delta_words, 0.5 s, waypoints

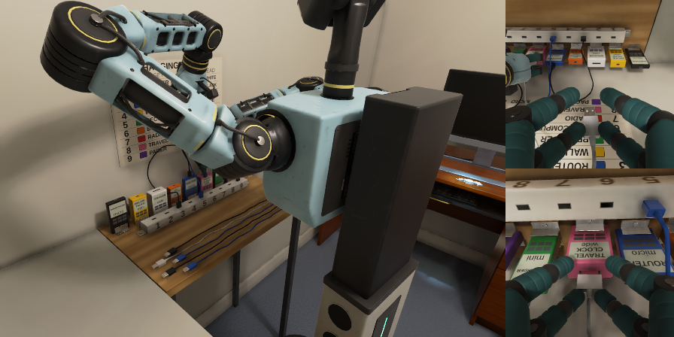R -140 474 1005, -30 91 29, -68 1 -73, 27, tips 19 -22 131, 19 22 131, -19 12 132, -19 -13 132. L -174 222 800, -30 92 26, -66 0 -75, 17, tips 18 17 131, 19 -17 131, -19 -12 130, -19 16 131. Base. Camera 579, 2 42 91, 100 -5 0

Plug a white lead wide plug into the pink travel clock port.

R down 5 ccw 1 open 1i500500500m500484493r500516493 L right 0 open 1t500500500i500500500m499510496r496490496 B500500500
